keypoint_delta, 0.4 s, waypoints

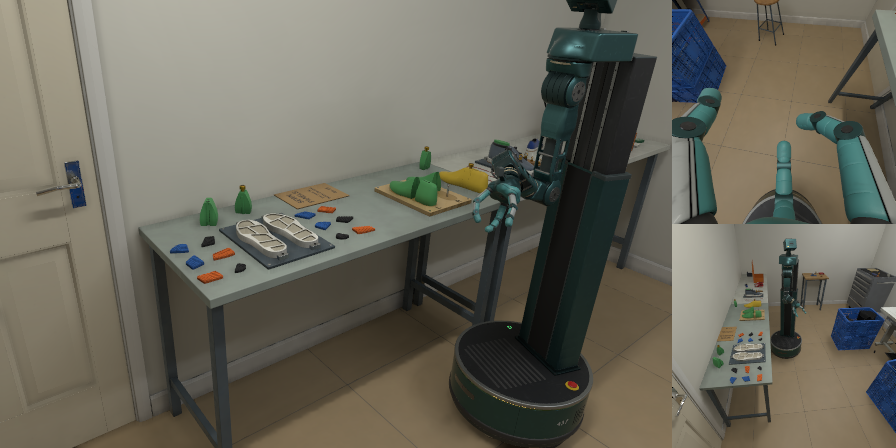R 452 609 1371, -50 64 -58, -42 40 81, 75, tips 0 -86 152, 22 13 152, -22 13 152. Base. Camera 776, 1 42 91, 100 -3 0

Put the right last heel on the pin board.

R497501499502499496499503503t500500500i501500500m499500500 B570501522
